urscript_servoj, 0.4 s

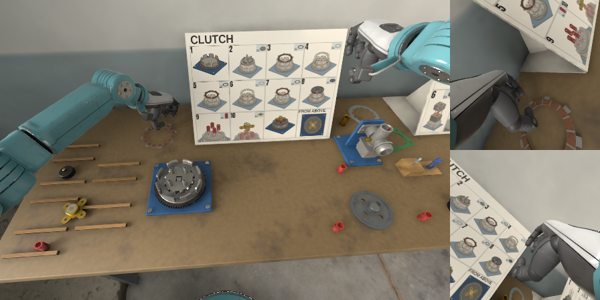R joints 71 65 -51 125 33 -72 59, 577 -305 1052, 45 -5 -89, 89 -6 46, 18, tips 17 23 106, 17 70 108, 6 43 74. L joints 71 25 -62 62 63 -53 -5, 666 149 817, 0 0 -100, -82 58 0, 18, tips 17 -24 106, 17 -70 108, 6 -44 74. Torso joints 255. Base. Camera 164 -5 1301, 61 -4 -79, -7 -100 0
servoj([1.2371, 1.1410, -0.8819, 2.1775, 0.5711, -1.2615, 1.0283]) # right
rq_move(207) # right
set_thumb([0.017, 0.023, 0.106]) # right
set_index([0.017, 0.070, 0.108]) # right
set_middle([0.006, 0.043, 0.074]) # right
servoj([1.2358, 0.4292, -1.0805, 1.0848, 1.0978, -0.9267, -0.0900]) # left
rq_move(206) # left
set_thumb([0.017, -0.024, 0.106]) # left
set_index([0.017, -0.070, 0.108]) # left
set_middle([0.006, -0.044, 0.074]) # left
set_torso([0.255])
set_base([0.000, 0.000, 0.0000])

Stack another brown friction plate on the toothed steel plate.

set_index([0.016, 0.070, 0.108]) # right
servoj([1.2050, 0.4083, -1.0815, 1.0348, 1.0912, -0.8803, -0.1190]) # left
rq_move(207) # left
set_thumb([0.017, -0.023, 0.106]) # left
set_index([0.016, -0.070, 0.107]) # left
set_middle([0.007, -0.044, 0.074]) # left
